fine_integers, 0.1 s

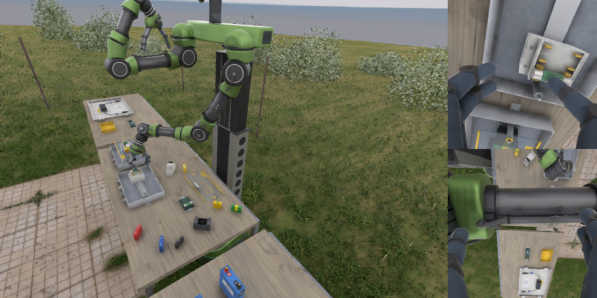R 241 -242 1634, 0 0 -100, 100 0 0, 126, tips 0 -75 146, 12 74 147, -12 74 147. L 464 -187 976, 0 0 -100, 100 4 0, 60, tips 0 39 145, 12 -39 147, -12 -38 146. Base. Camera 814 943 1800, -58 -62 -54, -75 66 4
24050,-24166,163385,-22204,-22205,13,12610,0,-7485,14559,1151,7362,14674,-1152,7362,14675,46350,-18673,97579,21691,22690,-70,6030,0,3899,14527,1151,-3902,14671,-1152,-3780,14640,0,0,0

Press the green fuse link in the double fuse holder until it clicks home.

24054,-24170,163377,-22208,-22208,31,12610,0,-7483,14560,1152,7360,14675,-1151,7360,14675,46033,-18418,96613,21839,22846,-325,6125,0,3964,14557,1151,-3907,14670,-1152,-3817,14643,-1,-1,-1
